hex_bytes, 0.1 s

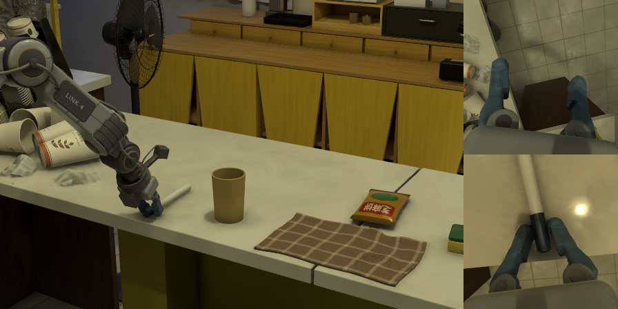R -180 669 1496, 25 85 46, 88 0 -47, 18. L -619 278 1526, 22 92 -31, -85 3 -52, 72. Camera 685, 0 35 94, 100 1 0

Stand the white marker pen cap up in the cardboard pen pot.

800800800800800800FFF800800800800800800000
